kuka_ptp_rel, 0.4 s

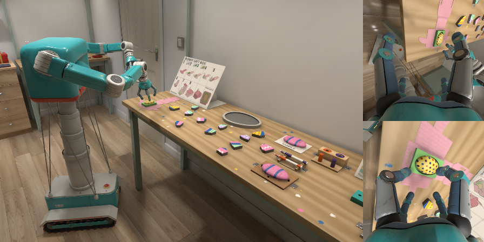R joints 68 15 -57 79 59 -82 60, 500 38 75, 18 25 -95, 96 14 22, 67, tips 0 -40 123, 40 0 123, 0 40 123, -40 0 123. L joints 28 76 -21 122 -84 66 34, 411 275 168, 24 -54 -81, 95 -7 32, 126, tips 0 73 123, 73 0 123, 0 -73 123, -73 0 123. Torso joints 434. Base. Camera 513 -1502 615, 12 90 -42, 99 -13 1

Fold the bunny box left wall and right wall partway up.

R: PTP_REL {A1 -3.55, A2 9.15, A3 1.69, A4 6.30, A5 7.85, A6 7.67, A7 -31.45}
L: PTP_REL {A1 2.65, A2 -6.64, A3 -6.33, A4 3.26, A5 -11.94, A6 0.69, A7 49.05}
